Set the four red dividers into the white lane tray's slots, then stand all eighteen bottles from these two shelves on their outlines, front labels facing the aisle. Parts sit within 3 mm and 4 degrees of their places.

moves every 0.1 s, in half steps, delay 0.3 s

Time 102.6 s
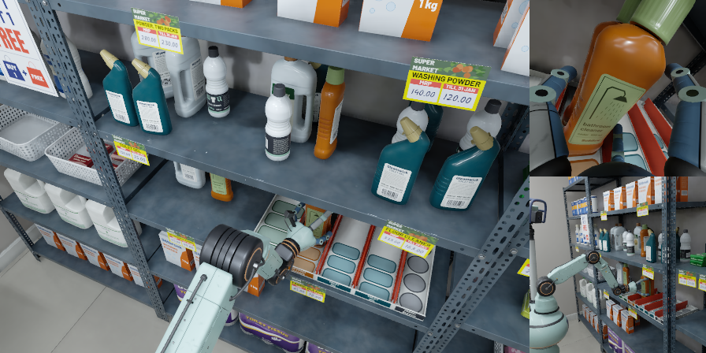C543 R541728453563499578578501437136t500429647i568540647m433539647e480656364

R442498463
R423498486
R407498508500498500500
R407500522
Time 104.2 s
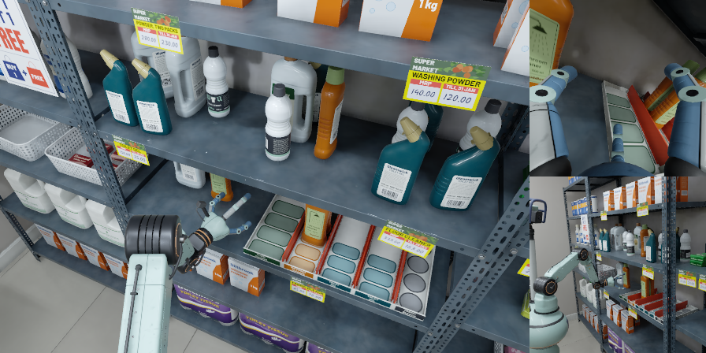C543 R471729466560499580580502440135t500429647i568540647m433539647e440654372

R419504556
R446502550500498502500
R471502541
R489502523
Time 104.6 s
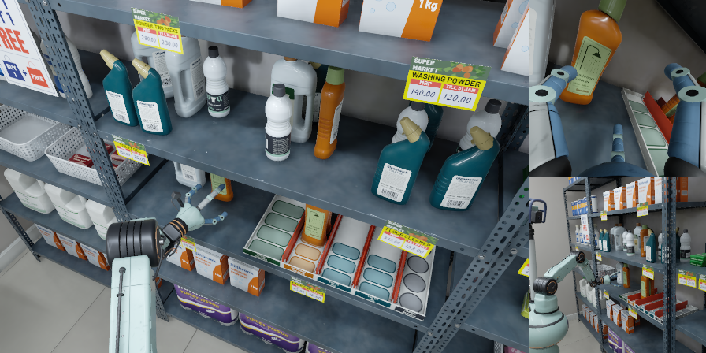C543 R451730477558499581581502442135t500429647i568540647m433539647e428661374

hold
hold
hold
Rt500498500i495497500m504497500
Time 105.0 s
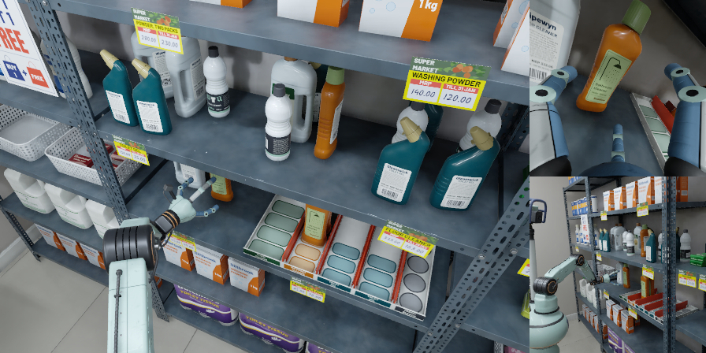C543 R445730485558500581581502442135t500429647i568540647m433539647e423668376

hold
hold
hold
hold
hold
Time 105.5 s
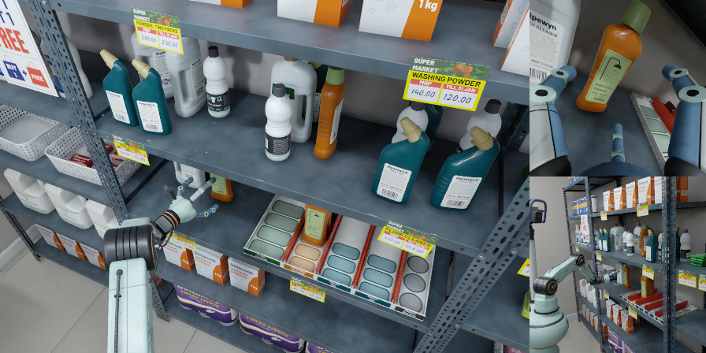C543 R445730484558500582582502442132t500428647i565538647m435538647e424668376

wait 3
R508498515
R517498532
R525498543
R529498549502500502500
R529500547
R527500543500498500500
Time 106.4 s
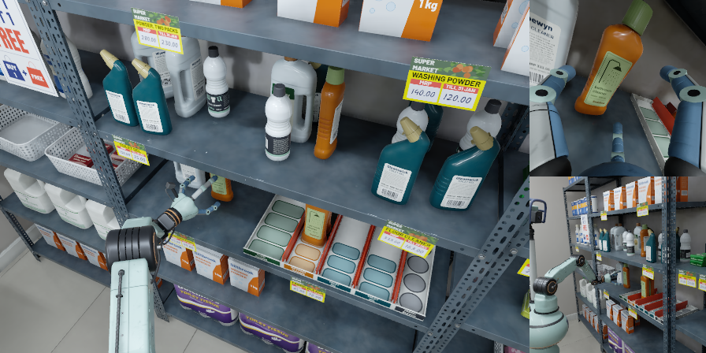C543 R447730488558500582582502442130t500427647i563537647m437536647e425670376

R528498539
R524500535
R521500530
R517500524
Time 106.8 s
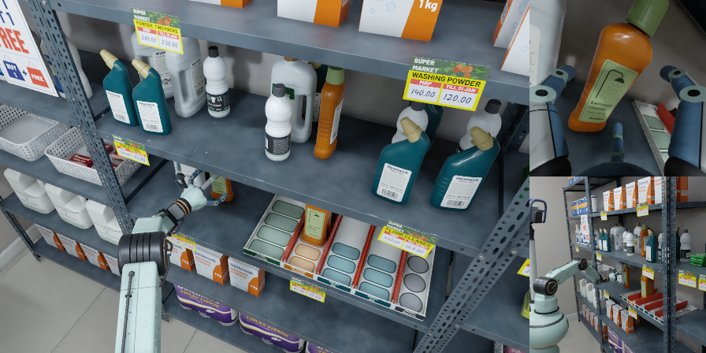C543 R453730498558500581581503442130t500427647i563537647m437536647e429678379

R511500513
hold
hold
hold
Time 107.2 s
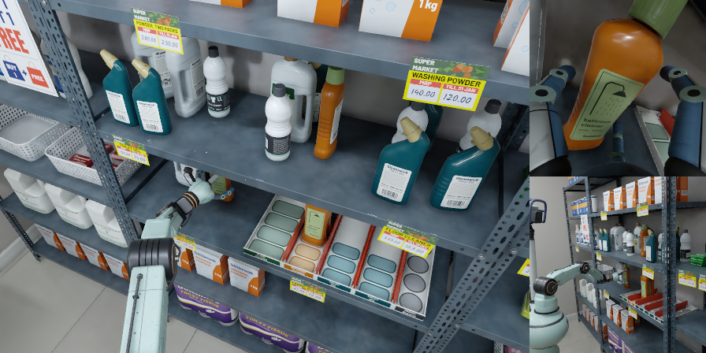C543 R458729505558500582582503442130t500427647i563537647m437536647e431685380

Rt500506500i492495500m508496500
Rt500515502i485491502m515492502
Rt500515502i485491502m515492502
Rt500514500i487492500m513492500
Rt500510499i489493499m511493499
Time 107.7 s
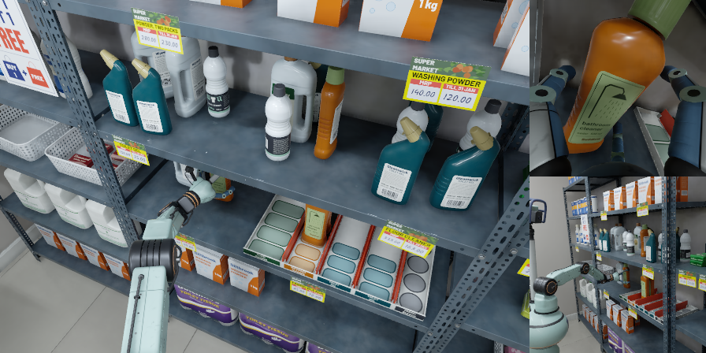C543 R459729505558500582582503442127t500428647i561536647m438536647e432685380

Rt500511499i489491499m511491499
Rt500516499i488488498m512489498
Rt500523498i487485498m513486498
Rt500528497i486483498m513485498
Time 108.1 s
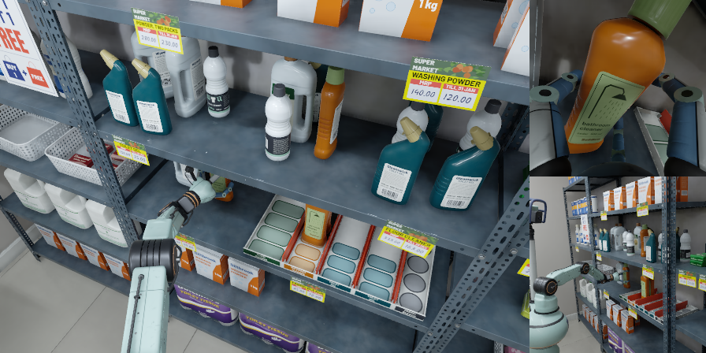C543 R459729505558500582582503442098t500440648i547529648m452529648e432685380

Rt500532496i486480497
hold
hold
R498498500
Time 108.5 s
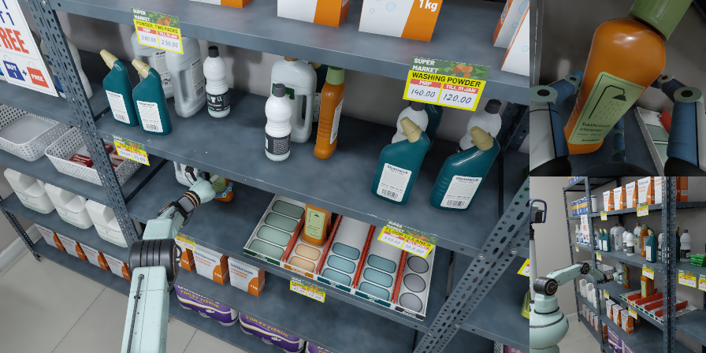C543 R459729505558499582582503442093t500442647i545528647m455528647e432685380

R498496500t500514498i495493499
R498492500t500521497i493489498
R498488500t500527495i491485497
R498480500502500498500t500533494i490481497
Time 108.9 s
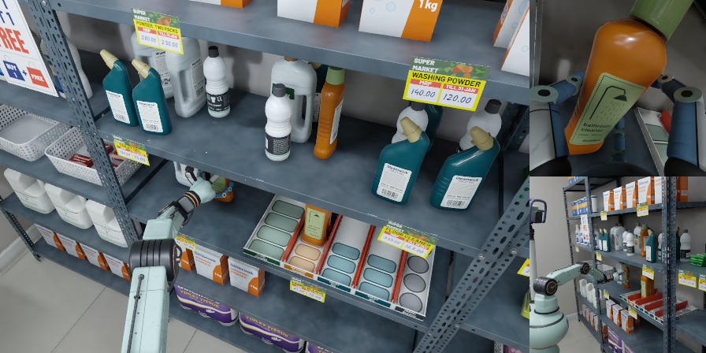C543 R459729505558500582582503442092t500444647i545528647m455529647e432685380

R498478500t500534494i488476497
R498484498t500534493i489476497
R500492498
hold
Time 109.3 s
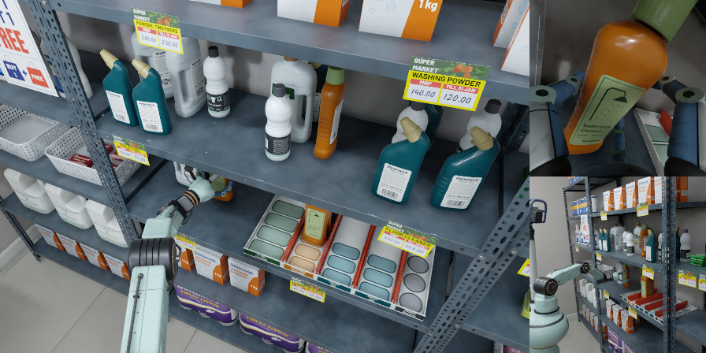C543 R458728505557499582582502443092t500445646i544530646m455530647e431684380

hold
R516492484
R534486465500502500500
R552478447
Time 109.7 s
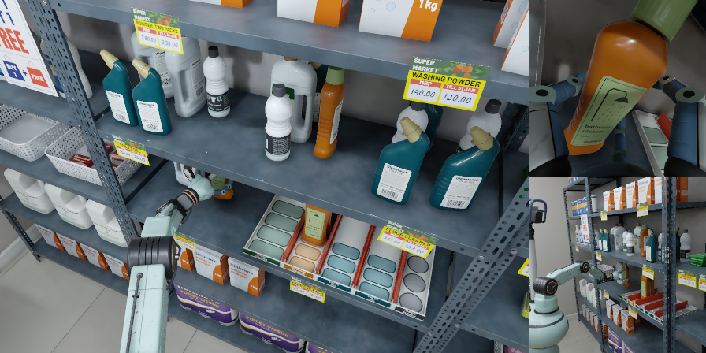C543 R458726505557499582582502443091t500446646i544530646m456531647e431682380

R565478435500504500500
R572478431
R574478430502504500500
R576478428
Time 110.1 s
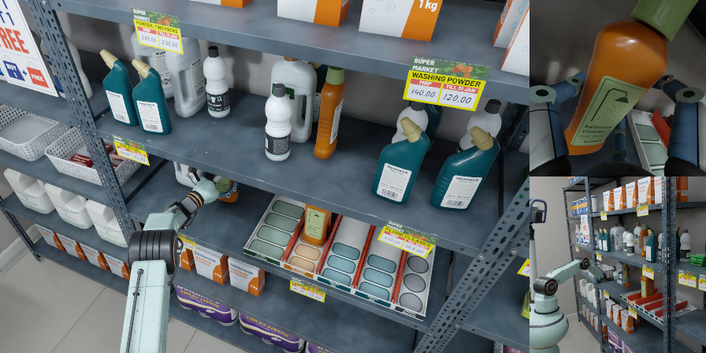C543 R465724498558499581581502442091t500446645i545530646m456531647e435672378

R576478428500504500500
R577478426
R575478426500504500500
R574478428500506500500
